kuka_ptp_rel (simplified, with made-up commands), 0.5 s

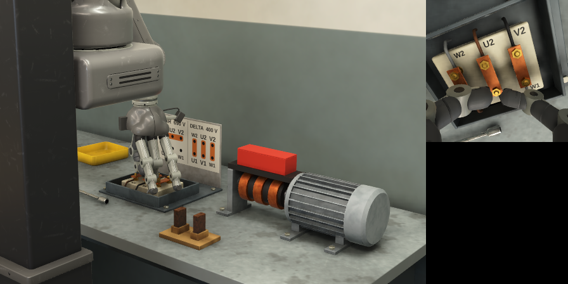R joints -57 62 -26 111 57 29 87, 444 253 52, -1 -2 -100, -39 -92 3, 9, tips 0 -17 158, 30 111 168, 0 14 161, -30 114 166. Torso joints 942. Base. Camera -714 -910 573, 74 62 -26, 64 -77 1

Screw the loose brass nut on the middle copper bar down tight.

PTP_REL {A1 9.91, A2 -3.45, A3 11.68, A4 1.07, A5 -16.66, A6 -11.30, A7 -37.81}
GRIP(5.9)
SET_thumb({thumb_x 0.0, thumb_y 2.3, thumb_z 0.0})
SET_index({index_x 0.0, index_y 7.5, index_z -5.8})
SET_middle({middle_x 0.0, middle_y -2.4, middle_z 0.0})
SET_ring({ring_x 0.0, ring_y 3.8, ring_z -3.5})
